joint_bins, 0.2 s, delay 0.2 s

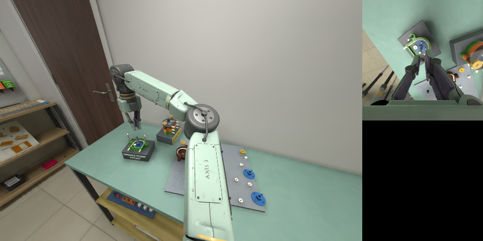R joints -11 111 -80 69 -73 107 15, 617 431 981, 0 -1 -100, 93 -36 0, 11. Torso joints 561. Base. Camera 239 34 1314, 79 32 -52, 37 -93 0

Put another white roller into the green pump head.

129 121 123 135 124 121 128 19 128 128 128 128
